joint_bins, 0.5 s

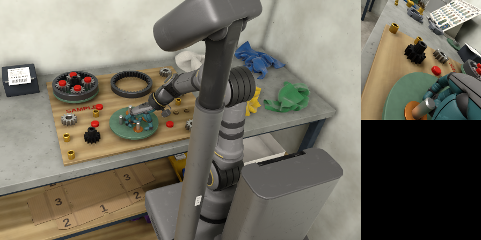R joints -6 0 -1 128 53 45 -87, 382 148 33, -11 10 -99, 52 85 3, 27, tips 12 11 91, 13 66 92, 5 36 58. Torso joints 448. Base. Camera -464 419 814, 69 -35 -63, -38 -92 10

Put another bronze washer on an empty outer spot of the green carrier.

131 116 126 117 109 141 153 91 129 128 128 128 128 128 128 128 130 128 128 128 128
